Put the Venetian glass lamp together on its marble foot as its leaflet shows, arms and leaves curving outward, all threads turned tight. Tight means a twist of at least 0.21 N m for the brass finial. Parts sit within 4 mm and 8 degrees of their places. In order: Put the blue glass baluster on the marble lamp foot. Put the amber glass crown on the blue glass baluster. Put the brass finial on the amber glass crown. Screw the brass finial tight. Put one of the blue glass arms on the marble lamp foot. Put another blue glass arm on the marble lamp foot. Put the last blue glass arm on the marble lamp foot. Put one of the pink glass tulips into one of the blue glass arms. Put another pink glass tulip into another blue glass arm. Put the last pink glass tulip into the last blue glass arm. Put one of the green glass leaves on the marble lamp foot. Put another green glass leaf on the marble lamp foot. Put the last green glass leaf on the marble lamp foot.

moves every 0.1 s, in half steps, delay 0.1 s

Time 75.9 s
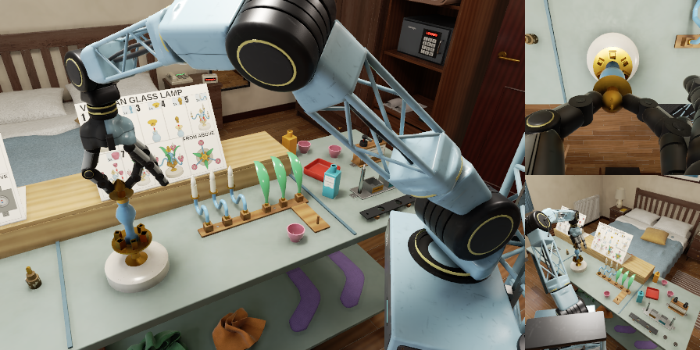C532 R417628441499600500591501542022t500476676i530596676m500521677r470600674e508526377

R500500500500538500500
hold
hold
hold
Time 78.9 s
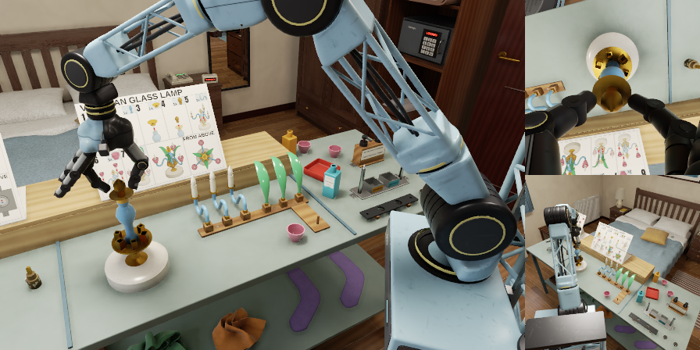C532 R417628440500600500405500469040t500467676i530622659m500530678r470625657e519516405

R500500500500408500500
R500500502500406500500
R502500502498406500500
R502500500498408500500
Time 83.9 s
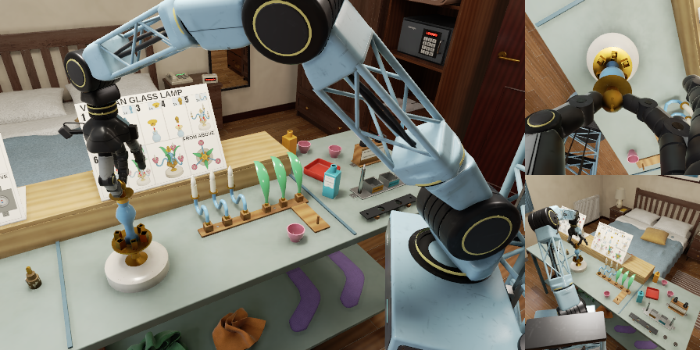C532 R417628440499600500505500600021t500476676i530595676m500521677r470595676e512521387

R500500502500548500500
R498500502500536500500
R498500502500528500500
R498500502500518500500
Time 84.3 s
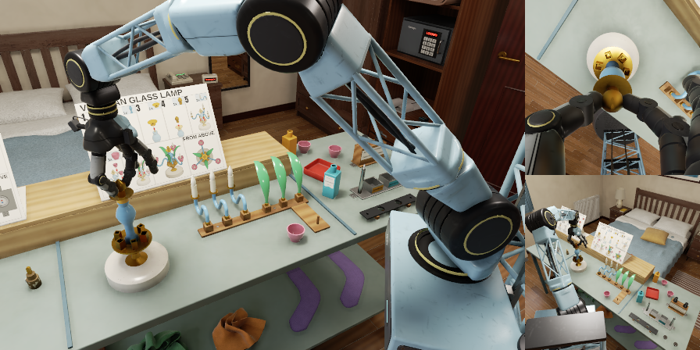C532 R417628440499600500539501592021t500476676i530595676m500521677r470595676e511522384

hold
hold
Rt500515494m500478491
Rt500504499m500493498
Rt500499500m500500501
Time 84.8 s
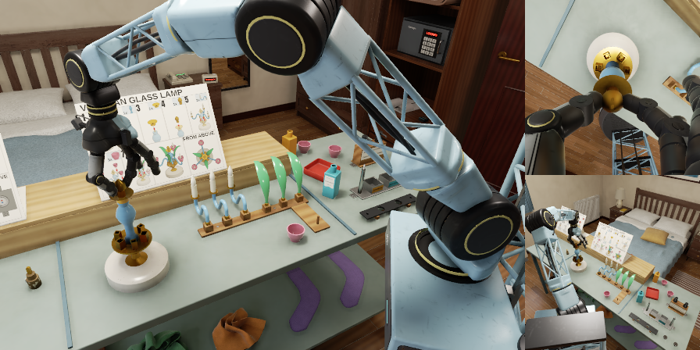C532 R417628440499600500548501588021t500476676i530595676m500521678r470595676e511523383

R500500502m500501500
hold
Rt500500499
Rt500497500m500503500
Rt500494500i500511494m500507500r500511494
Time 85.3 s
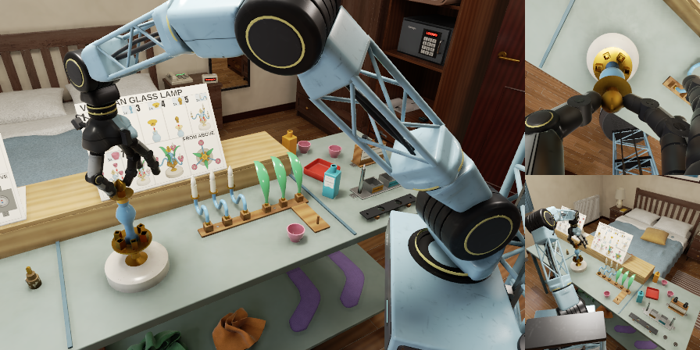C532 R417628441499600500548501588026t500474676i530595676m500523678r470595676e511523383

Rt500493500i500517491r500519489
Rt500496500i500517490m500504500r500520488
R500496500t500499500i500515489m500501500r500517488
R500478500i500511491r500511492
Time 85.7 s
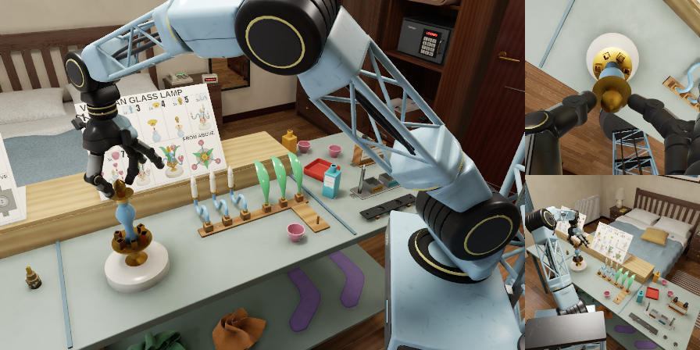C532 R417628441499600500548501588039t500468676i530612667m500530678r470614665e511523383

R502458502i500510492r500508494
R507448509500496500500i500507495
R517452520498488498500r500502498e514486510
R530474540495470497500i500501499e514488526
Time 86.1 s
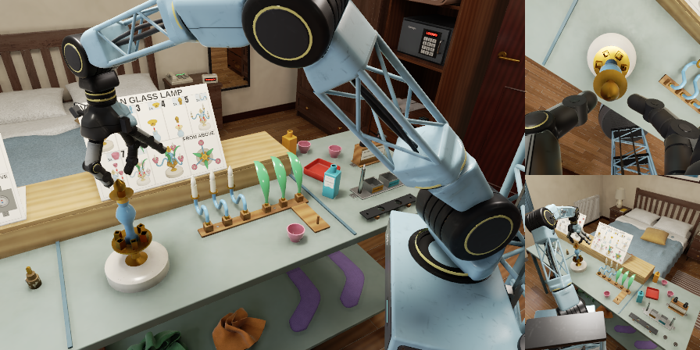C532 R418620442499600500546501589038t500468676i530625657m500530678r470624658e513521384

R543494556495450495500
R548514566493434495500i500502498
R547526562489428496500i500503497
R545532558489426496500
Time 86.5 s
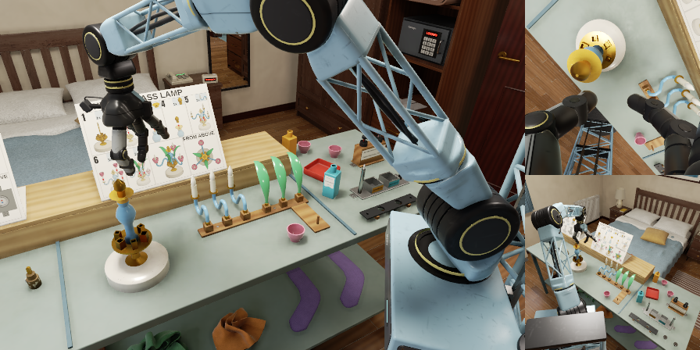C532 R427619453503600496509504599038t500468676i530622659m500530678r470624657e516518392

R543536556490424497500
R543540556488424498500
R543544556486424500500
R540548555484424500500
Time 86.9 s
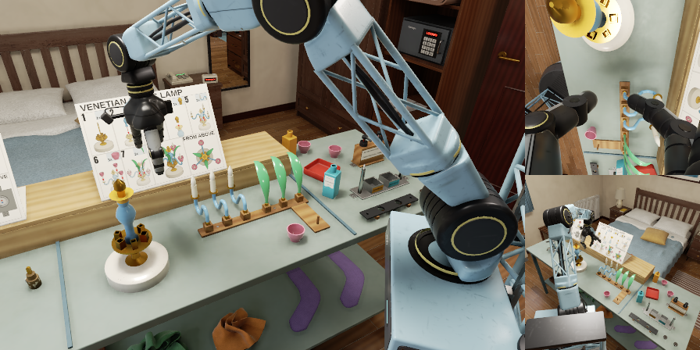C532 R435626463508599491462511592038t500468676i530622659m500530678r470624657e517518405

R540550553484422502500
R538554551482422503500
R537558549482422505500e493524560
R535562547480422505500
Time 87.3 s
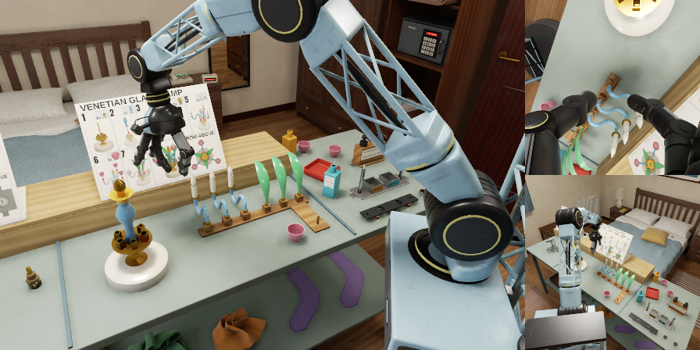C532 R443637474514598486419519555038t500468676i530622659m500530678r470624657e516521419

R533564544479422507500
R531568544479422507500
R530572542477422509500
R525576535477426509500
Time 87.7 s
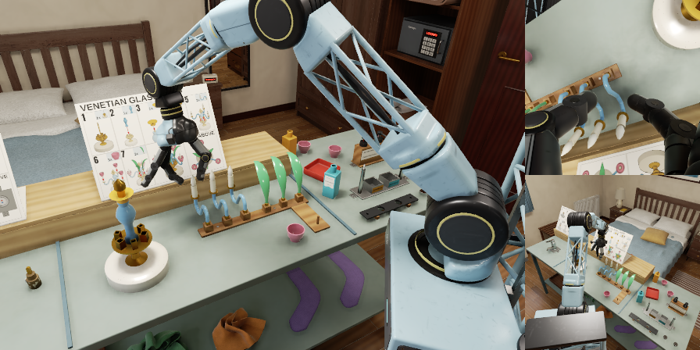C532 R451652485520596480402518491038t500468676i530622659m500530678r470624657e515528433

R520580527481440509500
R515578520487458506500
R508562511492478503500
R503544504
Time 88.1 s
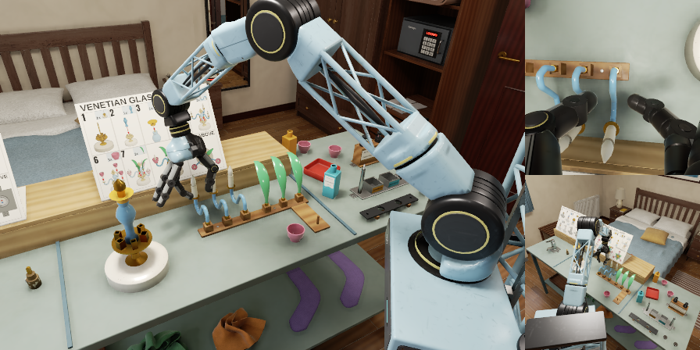C532 R455669490524594476413510452038t500468676i530622659m500530678r470624657e513537446

R502522500
hold
R500498500
hold
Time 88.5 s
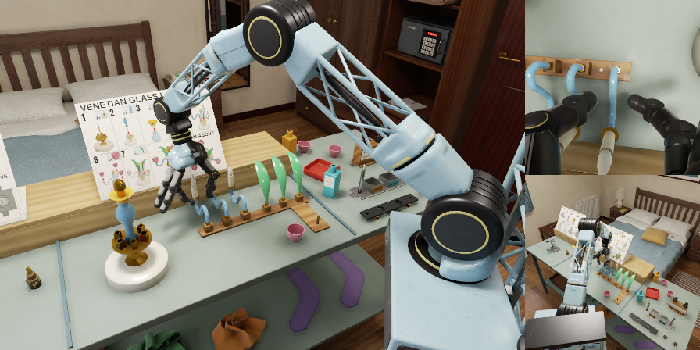C532 R455673490524594476413509451038t500468676i530622659m500530678r470624657e512541448

hold
R500512498t500501500i500502498
R501524494502498500500t500504500m500496500
R505534491t500504499i500502498m500493498r500499501
R507532491t500501500i500503497m500499500r500501500
